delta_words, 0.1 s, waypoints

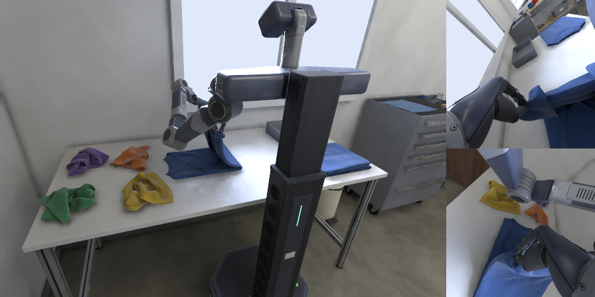R -6 478 1087, 9 100 2, -99 9 -11, 0, tips 15 38 124, 21 52 126, 8 53 126, -13 47 121, -28 49 109. L -75 476 1283, 13 99 8, -84 15 -53, 0, tips 16 -37 125, 21 -52 126, 9 -52 126, -13 -48 122, -28 -49 109. Base. Camera 1491, 2 46 89, 100 -4 0

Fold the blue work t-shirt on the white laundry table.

R left 27 down 6 near 9 tipnear 1 tipleft 2t506541475i497474487m497486492r500500500l500501500 L left 27 down 6 near 10 tipnear 2 tipleft 3 close 1t506455473i497527486m496514492r501500500l500500500 B500500500
